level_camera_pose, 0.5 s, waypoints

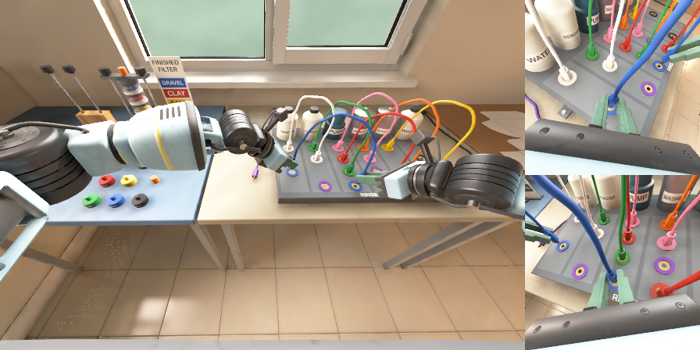R 279 358 314, -34 68 65, 89 0 46, 16. L 85 357 375, 66 69 30, 39 2 -92, 16. Base. Head 0 48. Camera 437, 0 74 67, 100 0 0
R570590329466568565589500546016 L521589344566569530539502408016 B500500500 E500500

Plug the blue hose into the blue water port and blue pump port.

R570593329467568565589500545000 L522593344566569530539502408000
